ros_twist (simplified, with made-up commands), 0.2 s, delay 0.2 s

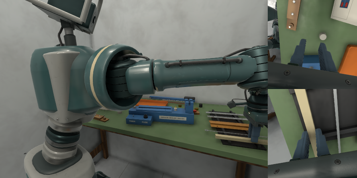R 479 -520 40, -1 0 -100, 93 36 -1, 15. L 348 230 187, 0 1 -100, 99 17 0, 28. Base. Camera -208 -492 391, 73 65 -23, 65 -76 -6

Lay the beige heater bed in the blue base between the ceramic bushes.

right_twist: {linear: {x: -0.002, y: 0.096, z: 0.088}, angular: {x: 0.02, y: 0.00, z: 0.02}}
right_gripper: {position: 0.000}
left_twist: {linear: {x: 0.000, y: 0.000, z: 0.000}, angular: {x: 0.00, y: 0.00, z: 0.00}}
left_gripper: {position: 0.028}
cmd_vel: {linear: {x: 0.000, y: 0.000}, angular: {z: 0.00}}
